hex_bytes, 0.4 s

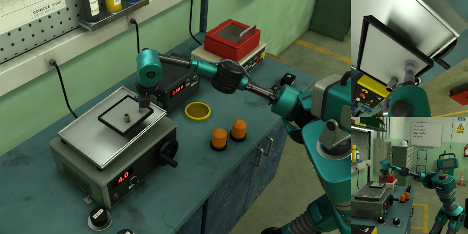R -113 791 884, -20 98 4, 97 19 13, 0. Camera 1034, 0 68 73, 100 0 0

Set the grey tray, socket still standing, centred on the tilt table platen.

89172196A7F381180DFFF
